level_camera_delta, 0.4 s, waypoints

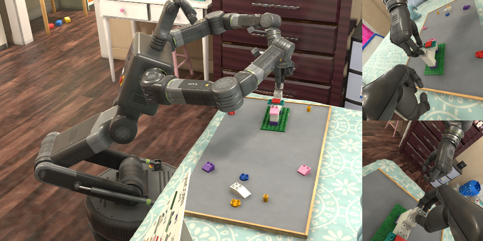R 353 853 1779, 2 100 0, 25 0 97, 9, tips 16 34 124, 24 59 125, 5 58 125, -10 43 56, -22 42 51. L 354 866 1924, -8 100 -2, -29 0 96, 3, tips 18 -34 106, 18 -61 108, 7 -43 74, -10 -40 66, -22 -39 60. Base. Camera 1000, -3 49 87, 100 5 0

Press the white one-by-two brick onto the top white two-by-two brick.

R499505502501499499491t504532485i497486494m500483491r500500500l500500500 L500499500500500500499t500500500i500500499m500500500r500500500l500499499 B500500500
